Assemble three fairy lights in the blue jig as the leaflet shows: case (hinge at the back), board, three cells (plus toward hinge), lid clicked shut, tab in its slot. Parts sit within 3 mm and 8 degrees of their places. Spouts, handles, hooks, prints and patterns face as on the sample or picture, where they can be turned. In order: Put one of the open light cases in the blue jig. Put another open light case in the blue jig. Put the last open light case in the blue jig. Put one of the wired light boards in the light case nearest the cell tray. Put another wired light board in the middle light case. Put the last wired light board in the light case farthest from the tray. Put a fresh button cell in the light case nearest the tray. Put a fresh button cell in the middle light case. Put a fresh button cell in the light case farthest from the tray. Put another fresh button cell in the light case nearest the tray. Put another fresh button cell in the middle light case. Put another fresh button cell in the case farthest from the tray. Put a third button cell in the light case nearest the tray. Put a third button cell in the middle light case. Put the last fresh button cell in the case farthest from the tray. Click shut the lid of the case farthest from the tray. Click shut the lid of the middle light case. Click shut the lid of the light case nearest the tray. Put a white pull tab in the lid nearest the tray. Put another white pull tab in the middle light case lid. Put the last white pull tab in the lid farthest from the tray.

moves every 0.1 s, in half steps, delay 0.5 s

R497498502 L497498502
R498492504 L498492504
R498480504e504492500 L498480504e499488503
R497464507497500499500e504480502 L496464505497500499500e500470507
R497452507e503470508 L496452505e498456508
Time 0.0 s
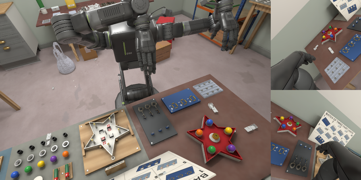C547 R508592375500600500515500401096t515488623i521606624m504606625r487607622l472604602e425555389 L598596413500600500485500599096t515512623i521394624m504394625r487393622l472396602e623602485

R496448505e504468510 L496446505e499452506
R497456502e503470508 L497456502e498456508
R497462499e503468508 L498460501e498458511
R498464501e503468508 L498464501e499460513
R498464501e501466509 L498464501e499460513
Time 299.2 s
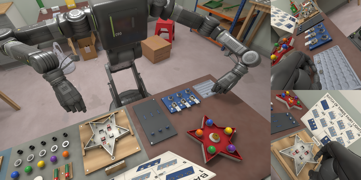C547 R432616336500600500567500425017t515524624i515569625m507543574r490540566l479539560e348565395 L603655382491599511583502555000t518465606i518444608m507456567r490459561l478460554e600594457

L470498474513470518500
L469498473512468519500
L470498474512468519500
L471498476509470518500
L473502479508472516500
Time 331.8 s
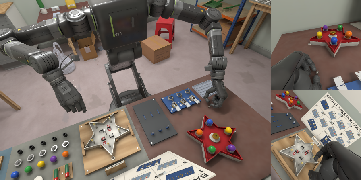C547 R432616336500600500567500425017t515524624i515569625m507543574r490540566l479539560e348566395 L586656360457587475449500586004t517467606i518439608m507457574r490460566l479461560e603588466

L501496502503462498500
L499496503503466498500
L499498503503472498500
L500500500503480498500
L500500500502488499500
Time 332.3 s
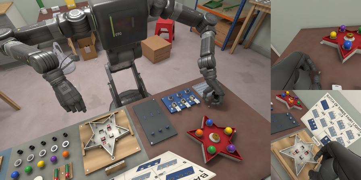C547 R432616336500600500567500425017t515524624i515569625m507543574r490540566l479539560e348565395 L587656361472589464422500562004t517467606i518439608m507457574r490460566l479461560e601595468

hold
hold
hold
L500500496t500499500
L497502488t500498499i500502499m500500499r500500499l500500499
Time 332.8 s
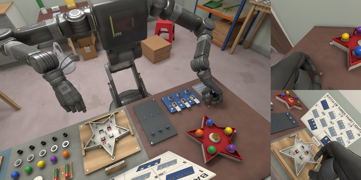C547 R432616336500600500567500425017t515524624i515569625m507543574r490540566l479539560e349565395 L587655361483591461408500540004t517467606i518439608m507457574r490460566l479461560e599600464

L495506484501502502500t500498500i500502500m500500501r499500500l500500499e498500482
L493508485t500499500m499500500
L496508490t500499500i500502500m500500498r500499498l500500498
L498506497t500500501i500501500m500499501r500499500l500500501
L500506500t501500500i500501499m500499501l500500501
L501504502t500499499i500502499m500500499r500500499l501500499
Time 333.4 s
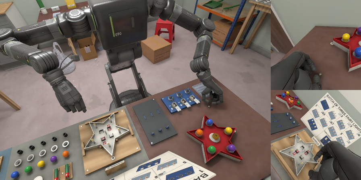C547 R432616336500600500567500425017t515524624i515569625m507543574r490540566l479539560e348565395 L587656360484591461408500539003t518466606i518440607m507457573r490460566l479461560e598601462

L501502502t500500501i500500501m500500501r500500501l501500500
hold
Lt500500501i500499501
Ll500500501
Lt499498500i500503500
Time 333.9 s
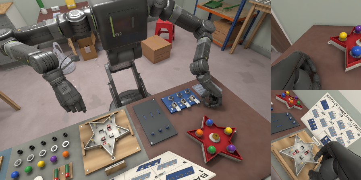C547 R432616336500600500567500425017t515524624i515569625m507543574r490540566l479539560e348566395 L586658357483591461408499540001t518465606i518442607m506456574r490459565l478461559e597601460

Lt500496500i501505500
Li501505500
Lt500496500i500505500
Lt500501499i500501499
L500498500t500499498i500503498m500500498r500500498l500500498
L500496500m500500497r500500497
L500490500t500497498m500500497l501500497
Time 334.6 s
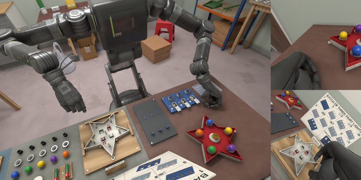C547 R432616336500600500567500425017t515524624i515569625m507543574r490540566l479539560e348566395 L586658358483591461408499540000t517463607i519444608m507457574r490459566l479461560e597601460

L500482500i501503499m500500497r500500497
L498472501500502500500m500500497l500499498
L493466504500506500500r500499498
L481468507500514500500
L467474511500520500500
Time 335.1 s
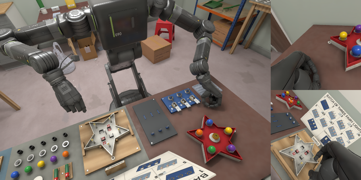C547 R432616336500600500567500425017t515524624i515569625m507543574r490540566l479539560e348566395 L586658357483591461408499540000t517463606i519446608m507456573r490459565l479461559e597601460

L456482516500530500500
L446492520500536500500
L442496520500538500500
L439496520500538500500e507484512
L439496520500538500500
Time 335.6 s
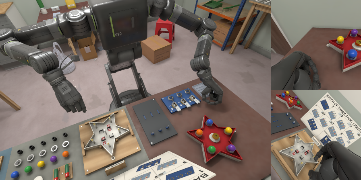C547 R432616336500600500567500425017t515524624i515569625m507543574r490540566l479539560e348566395 L585652358481591462410499543000t517462606i519447609m507456569r490459562l478460556e599599461

L442498520500538500500
L450500518500534500500
L461502513501526502500
L477502508499516503500
L489504505500508500500
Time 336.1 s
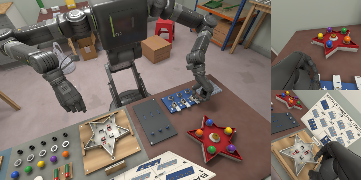C547 R432616336500600500567500425017t515524624i515569625m507543574r490540566l479539560e348566395 L569649363471591470429500570000t517462606i519447609m507456569r490459561l478460556e601595466

hold
L498500501
Lt501497500i500503498m500500499r500500499l501500499
hold
hold
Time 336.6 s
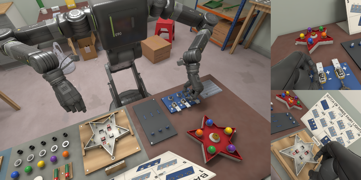C547 R432616336500600500567500425017t515524624i515569625m507543574r490540566l479539560e348566395 L557649367464591479450500586000t517462606i519447609m507456569r490459561l478460556e601594467

L497500499
L492504498
L485508498
L485510498498500501500
L490510499
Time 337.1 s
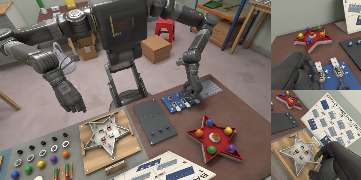C547 R432616336500600500567500425017t515524624i515569625m507543574r490540566l479539560e348566395 L556650368464591480451500587000t517462607i519447609m507456569r490459561l479460555e601594467

L496508500
L498508501
L500506500
L502504499
L502504499
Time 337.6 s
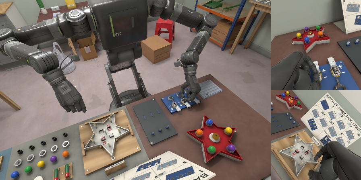C547 R432616336500600500567500425017t515524624i515569625m507543574r490540566l479539560e348566395 L554651367463591479451500587000t517463608i519447608m507456568r490459561l479460555e600596465

hold
L501502502
hold
hold
Lt501497498
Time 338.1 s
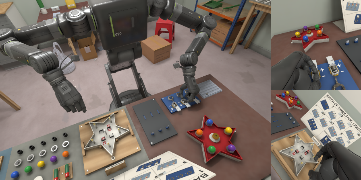C547 R432616336500600500567500425017t515524624i515569625m507543574r490540566l479539560e348566395 L553653367463591479451500587000t517463608i519447608m507456568r490459561l479460555e600597465

Lt500498499i500501500
Lt500501500i500499500
hold
Lt500502500i500498499
Lt500503501i500498500
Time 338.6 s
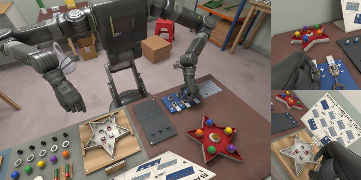C547 R432616336500600500567500425017t515524624i515569625m507543574r490540566l479539560e348566395 L553654367463591479451500587000t518463608i519447608m507456568r490459561l479460555e600598465

hold
L502498499
L500494500
L500490500502502496500t499502500
L501488502508506490500t499500500i499499500m500500501r500500501l500500501
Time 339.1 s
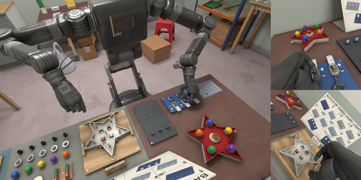C547 R432616336500600500567500425017t515524624i515569625m507543574r490540566l479539560e348566395 L553654367463591479451500587000t518463607i519446608m507456568r490459561l479460555e600598465

L499492503513510483500t500498499m500500504r500500502l500500502
L499494506516514473500m500500505r500501503l500500503
L497496507518516472500t500498499m500501503r500501503l500500502
L499498506516516473500m499500502r500501503l500500502e497488462
L499502503512510481500m499500502
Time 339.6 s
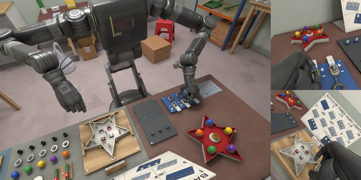C547 R432616336500600500567500425017t515524624i515569625m507543574r490540566l479539560e348566395 L553653367464591480451500587000t518466608i519444608m507456568r490459561l479460555e600597465

L499506503505504490500r500500502
L501508502l500501501
L501508502
L500508500
L500508500
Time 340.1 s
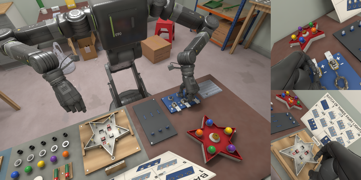C547 R432616336500600500567500425017t515524624i515569625m507543574r490540566l479539560e349566395 L553652369483599496462497592000t518464607i518443608m507457573r490460564l479460558e600595457

L501502502
L501494502
L504488502497498507500
L507484500492494514500
L512484500488488522500
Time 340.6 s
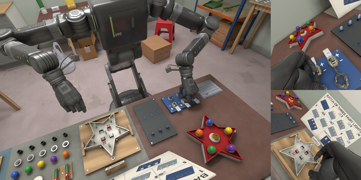C547 R432616336500600500567500425017t515524624i515569625m507543574r490540566l479539560e348566395 L554654369488599499463497593000t517463607i518443608m506457574r490460566l478461559e599595455

L514486500484484527500
L514490500482486528500
L512492500483488525500
L509494499489490516500
L504496500495496508500
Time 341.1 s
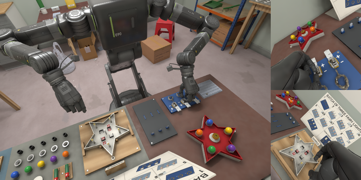C547 R432616336500600500567500425017t515524624i515569625m507543574r490540566l479539560e348566395 L554653369483598496462497592000t517463607i518443608m506457574r490460566l478461559e600595457

L500498500
hold
hold
L501498502i500499500
L501494502t500504500i500496500
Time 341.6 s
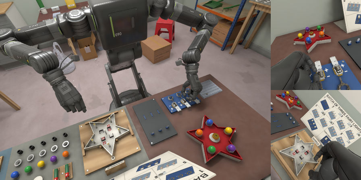C547 R432616336500600500567500425017t515524624i515569625m507543574r490540566l479539560e348566395 L556650368464591480451500587000t517463607i518443608m506457574r490460566l478461559e601594467

L503488501500504500500
L510486501501512497500
L518488503501520494500
L522494505502528492500
L525500506502534492500
L529504505502538492500e510466501
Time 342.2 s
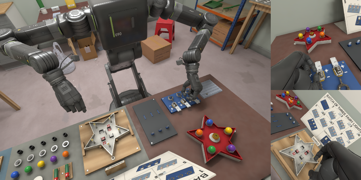C547 R432616336500600500567500425017t515524624i515569625m507543574r490540566l479539560e348566395 L556649368463591479451500587000t517464607i518442608m506457574r490460566l478461559e602594468

L529504505501538490500
L530504507500538488500
L527504509498538489500
L526502507499538491500
L526504507499538491500
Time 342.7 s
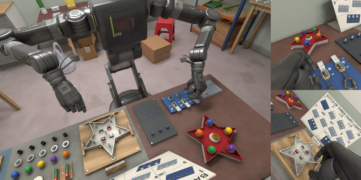C547 R432616336500600500567500425017t515524624i515569625m507543574r490540566l479539560e348566395 L561648369465593488470501595004t517467606i518439608m506457574r490460566l478461559e604588469

L526504507496538490500
L526504507496538490500
L527504509496538490500
L527504509495538492500
L527504509495538492500
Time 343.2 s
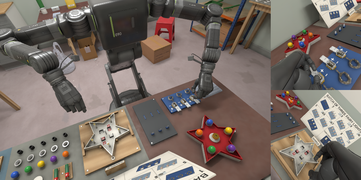C547 R432616336500600500567500425017t515524624i515569625m507543574r490540566l479539560e348566395 L568649371471596499504502600004t517467606i518439608m506457574r490460566l478461559e605583468

L526504507495538492500
L526504507495538492500
L527504509493538493500
L527504509491538494500
L527504509491538494500
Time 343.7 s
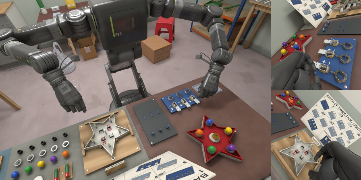C547 R432616336500600500567500425017t515524624i515569625m507543574r490540566l479539560e348566395 L576650374480598505538503592004t517467606i518439608m506457574r490460566l478461559e605584467

L528506511493538493500
L529504508491538494500e496500479
L527504509492538495500
L525506510491534496500
L519510507493528497500
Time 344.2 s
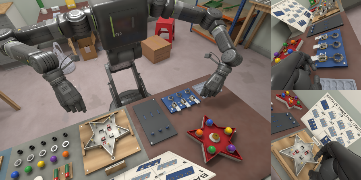C547 R432616336500600500567500425017t515524624i515569625m507543574r490540566l479539560e348566395 L583652376488599504568505574004t517467606i518439608m506457574r490460566l478461559e603587464

L515514505496520498500
L508512502
L504510502
L501506502500500500500
hold
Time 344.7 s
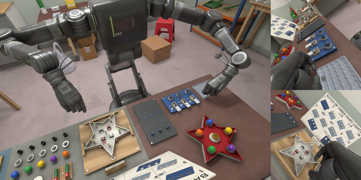C547 R432616336500600500567500425017t515524624i515569625m507543574r490540566l479539560e348566395 L591654378493600499589506546004t517467606i518439608m506457574r490460566l478461559e602588459

hold
hold
L498498504
L496500505
L495504508
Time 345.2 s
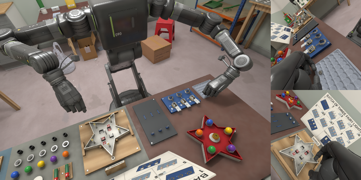C547 R432616336500600500567500425017t515524624i515569625m507543574r490540566l479539560e348566395 L593657378494600498592506538004t517467606i518439608m506457574r490460566l478461559e601590456

L495506508
L495506508
L496506505
L499506503
L500506500
L500504500
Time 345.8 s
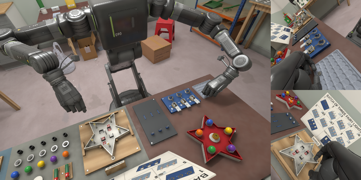C547 R432616336500600500567500425017t515524624i515569625m507543574r490540566l479539560e348566395 L592657379494600498592506538004t517467606i518439608m506457574r490460566l478461559e601590457

L498502501
hold
L501500502
hold
hold
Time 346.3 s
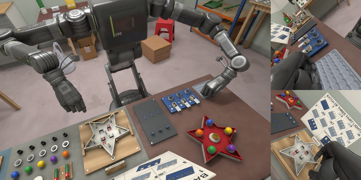C547 R432616336500600500567500425017t515524624i515569625m507543574r490540566l479539560e348566395 L592659380494600498592506538004t517467606i518439608m506457574r490460566l478461559e601591458

Lt500497500i500503500
Lt500495500i500506500
hold
Lt500501500i500501499
Lt501500498i501502497m500500499r500500499l501500499
Lt501499498m500500497r500500497l501499498
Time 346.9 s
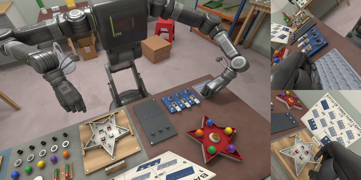C547 R432616336500600500567500425017t515524624i515569625m507543574r490540566l479539560e348566395 L592660380494600498592506538004t517467606i518439608m506457574r490460566l478461559e601591458

Li500503499l501500497
L500498500t500498499i500502500m501500497r500500497
L498496501m501500497r500500497l500500498
L498488501m500500497l500499498
L499480498500498500500t500497499i500502499r500499498
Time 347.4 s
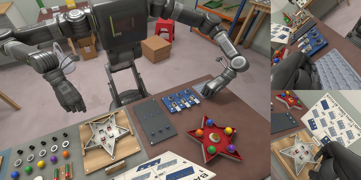C547 R432616336500600500567500425017t515524624i515569625m507543574r490540566l479539560e348566395 L592660380494600498592506538000t518465606i519443607m506457574r490460566l479461559e601591458

L498476494506492501500
L494478490509486504500
L490486485516478507500m500499499r499499499
L488492481519472507500
L489496479520470509500
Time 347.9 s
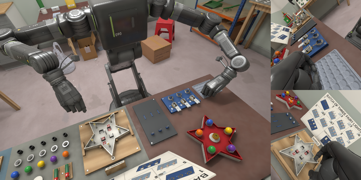C547 R432616336500600500567500425017t515524624i515569625m507543574r490540566l479539560e348566395 L591658380494600498592506538000t518465606i519443608m506457569r490460561l479460555e601591458

L490496480519468512500e496496479
L490498480517468513500
L492496479517468513500
L490498480517468515500
L490496480515470516500
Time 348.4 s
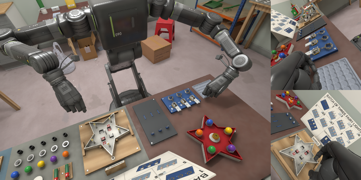C547 R432616336500600500567500425017t515524624i515569625m507543574r490540566l479539560e348566395 L589655378490599507585505552000t518465606i518443608m506456568r490459560l479460555e601589456

L491498482514470515500
L489498483514468515500
L490498485513468518500
L490498485512470519500
L491502486508474516500
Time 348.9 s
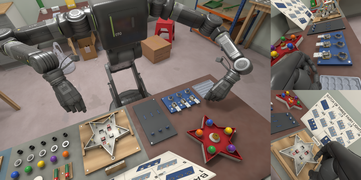C547 R432616336500600500567500425017t515524624i515569625m507543574r490540566l479539560e348565395 L586654372472594520563503577000t518465606i518443608m506456567r490459560l479460555e600590451

L494506490506478513500
L496508493504486510500
L498508497
hold
L500500500500500500500
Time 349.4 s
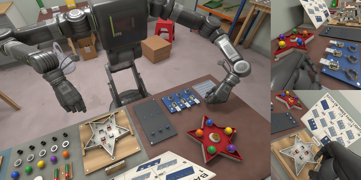C547 R432616336500600500567500425017t515524624i515569625m507543574r490540566l479539560e348565395 L582654367452585520539500592000t518465606i518443608m506456567r490459560l479460555e598592450

hold
hold
hold
L498504504
L493510504
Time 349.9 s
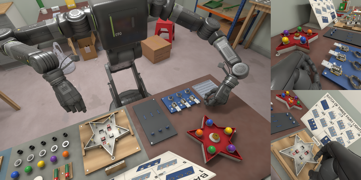C547 R432616336500600500567500425017t515524624i515569625m507543574r490540566l479539560e348565395 L582656365446582518531500595000t518465606i518443608m506456567r490459560l479460555e598594450

L492510505
L490508504
L492504503
L492500503
L495498503
L495498503
hold
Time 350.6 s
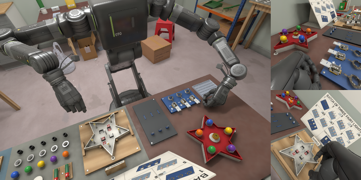C547 R432616336500600500567500425017t515524624i515569625m507543574r490540566l479539560e348565395 L580658366446582518531500595000t518465606i518443608m506456567r490459560l479460555e597595450

L497500502t500498499
L497500502e503494501
L495500503
Lm500500501
hold
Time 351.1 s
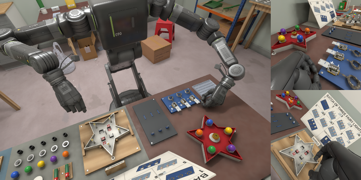C547 R432616336500600500567500425017t515524624i515569625m507543574r490540566l479539560e348565395 L579658366446582518531500595001t517465606i518443608m506456567r490459560l479460555e597595451

L499500503
hold
L504498500
L510496496
L512496490
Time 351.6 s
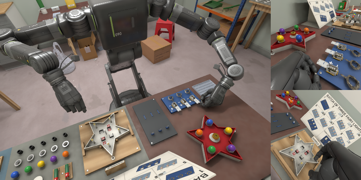C547 R432616336500600500567500425017t515524624i515569625m507543574r490540566l479539560e349566395 L578658367446582518531500595001t517465606i518443608m506456568r490459560l479460555e598595451

L515496486500504500500
L517498478501506502500
L519500474501508502500
L516500473501508502500
L516498476501508502500
